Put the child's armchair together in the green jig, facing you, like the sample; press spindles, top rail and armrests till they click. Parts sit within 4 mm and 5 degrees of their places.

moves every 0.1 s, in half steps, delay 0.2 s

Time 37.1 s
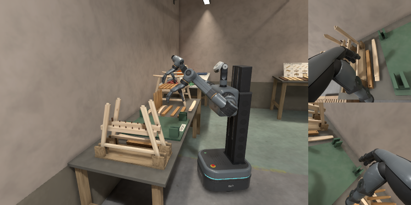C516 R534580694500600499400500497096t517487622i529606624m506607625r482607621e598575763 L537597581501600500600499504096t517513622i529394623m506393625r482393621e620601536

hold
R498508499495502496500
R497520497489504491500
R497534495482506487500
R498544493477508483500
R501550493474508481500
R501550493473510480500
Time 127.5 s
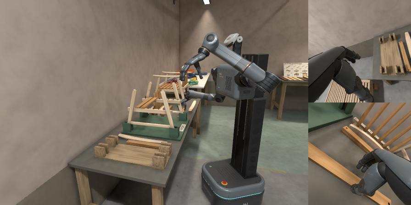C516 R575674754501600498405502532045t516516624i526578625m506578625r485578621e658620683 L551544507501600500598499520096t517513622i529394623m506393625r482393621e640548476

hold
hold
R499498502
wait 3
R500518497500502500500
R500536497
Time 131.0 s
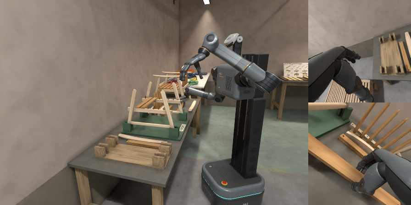C516 R571661752501600498406501533031t517520624i525568625m506568624r486567621e657620684 L551544507501600500598499520096t517513622i529394623m506393625r482393621e640548476

R457402482
R456404481
R456406478
R452410473
R449412467499498502500
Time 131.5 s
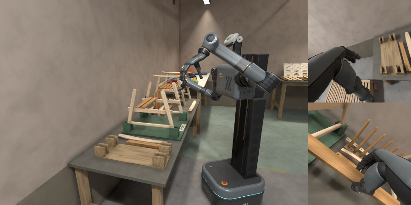C516 R560635747501600499406502534031t517520624i525568625m506568624r486567621e650618692 L551544507501600500598499520096t517513622i529394623m506393625r482393621e640548476

R444420461e441488523
R439434448
R437444439
R434456429
R435468425
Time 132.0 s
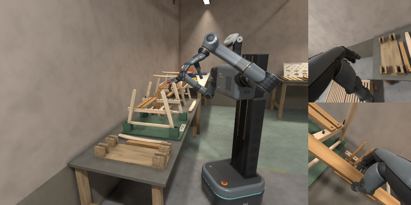C516 R545614736501600498406502533031t517520624i525568625m506568624r486567621e636615699 L551544507501600500598499520096t517513622i529394623m506393625r482393621e640548476

R435474422
R435480419499498502500
R433482418
R436486417
R440488416
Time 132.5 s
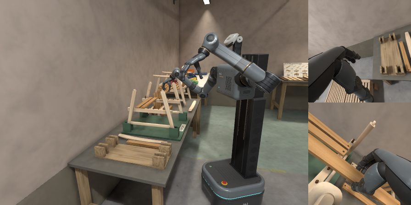C516 R527606716501600499405501532031t517520624i525568625m506568624r486567621e621612699 L551544507501600500598499520096t517513622i529394623m506393625r482393621e640548476

R442490414
R444498411
R446508409500500500500
R450520411
R454528412
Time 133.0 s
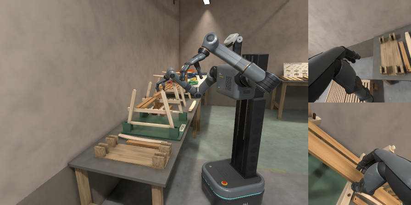C516 R511604692501600499405501532031t517520624i525568625m506568624r486567621e606610694 L551544507501600500598499520096t517513622i529394623m506393625r482393621e640548476

R457536414
R459538421499498502500
R465534433
R473526448
R486514470
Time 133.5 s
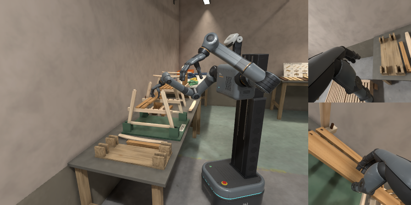C516 R499613670501600500405501532031t517520624i525568625m506568624r486567621e597610684 L551544507501600500598499520096t517513622i529394623m506393625r482393621e640548476

hold
Rt500518496
hold
R502500501
hold
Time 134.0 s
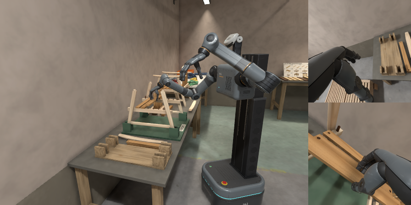C516 R496616664501600499405501532031t517520624i525568625m506568624r486567621e595610680 L551544507501600500598499520096t517513622i529394623m506393625r482393621e640548476

R499504502
R497512503500498500500
R499520502
R500524500
R500518500
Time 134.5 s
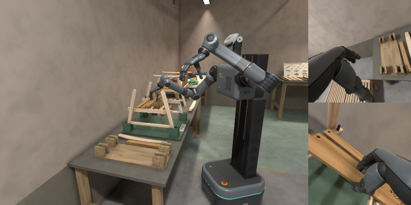C516 R496618665501600499405501531031t516520624i525568625m506568624r486567621e596610680 L551544507501600500598499520096t517513622i529394623m506393625r482393621e640548476

R500508500
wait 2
Rt500514497i500494498m500497499r500498499
Rt500505500i500498500m500499500r500499500
Rt500499500i500501500m500501500r500501500
Rt500499500i500501500m500502500
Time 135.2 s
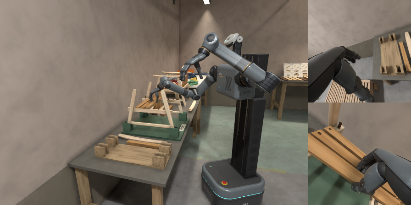C516 R496621665500600499405500531031t516520624i525568624m506567624r486567621e597611680 L551544507501600500598499520096t517513622i529394623m506393625r482393621e640548476

Rt500499500i500502500m500503500r500502500
Rt500499499i500503500m500504500r500503500
Rt500496500i501508500m500509501r499508500
Rt500497500i501510500m500512501r499509500
Ri501511500m500513501
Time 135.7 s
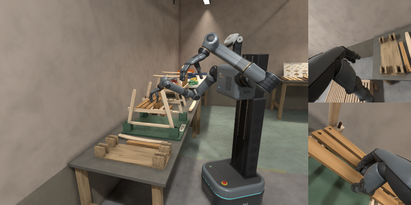C516 R496621665500600499405501531034t516518624i526569624m506568624r485569621e597611680 L551544507501600500598499520096t517513622i529394623m506393625r482393621e640548476

Rt501500500i501511501m500512502
Ri501511501m500512502
Rt500501500i501511501m500512502
Rm500513502
Ri501511501m500513502
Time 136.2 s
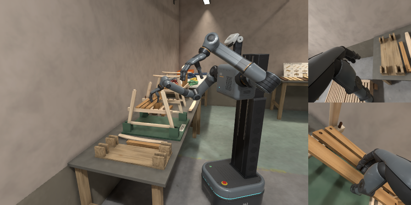C516 R497620664501600499405501531042t517515624i526574624m506574624r485578621e597612680 L552544507500600500598500520096t517513622i529394623m506393625r482393621e640548476

R492498504i501512501m500514502
R492482506m500514502
R495462512500498500500i501512500m500513502
R508454522500492500500i500500499m500499500
R524446536500486500500i499493499m500492499
R537442555500480500500i499492500m500491499
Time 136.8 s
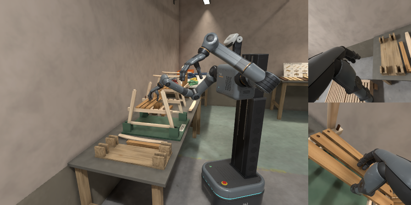C516 R496616666501600499405501530055t517516624i527586625m506588626r485578621e596610681 L551544507501600500598499520096t517513622i529394623m506393625r482393621e640548476

R543440567500474500500m500494499
R543442576501472498500
R542444577501470498500i500499500
R537452565501474498500m500499500
R530460551500480500500
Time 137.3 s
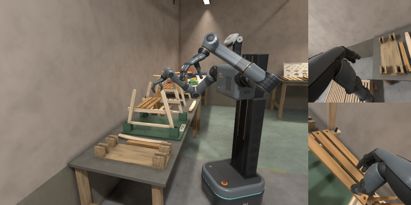C516 R506600683501600500400501508046t516516624i526578625m506578624r485578621e599607690 L551544507501600500598499520096t517513622i529394623m506393625r482393621e640548476

R515478529500490500500
R505494510
R500500500
hold
hold
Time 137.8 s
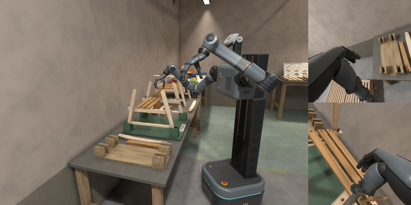C516 R512594692501600500400501496045t516516624i526578625m506577624r485578621e601604696 L551544507501600500598499520096t517513622i529394623m506393625r482393621e640548476

B500500494
B500500483
B500500468
R500502506 L499500504 B500500455
B500500445
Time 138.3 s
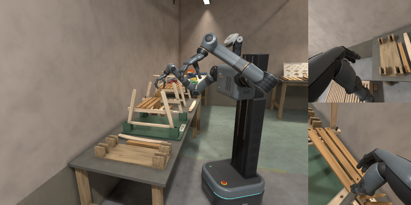C516 R514593696501600500400501499045t516516624i526578625m506577624r485578621e602604697 L549544510501600500599499517096t517513622i529394623m506393625r482393621e638548477

L499498504 B500500437
R502498501 B500500431
L500500500 B500500426
R502500501 B500500423
L500500503 B500500422
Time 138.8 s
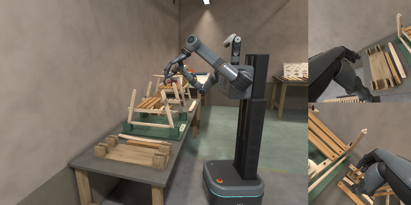C516 R538593728501600499402502521045t516516624i526578625m506577624r485578621e623604708 L530544539501600500600499495096t517513622i529394623m506393625r482393621e612548485

B500500423
B500500427
B500500433
B500500441
R500498497 B500500450
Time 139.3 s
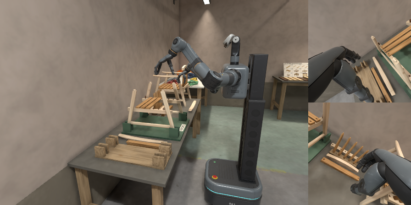C516 R578594759501600499412501548045t516516624i526578625m506577624r485578621e654604716 L517544580501600500594499467096t517513622i529394623m506393625r482393621e580548506

L500500497 B500500461
R497498497 B500500474
L501500496 B500500487
R497500497 L500500494 B503500500
R497500497 B512500511
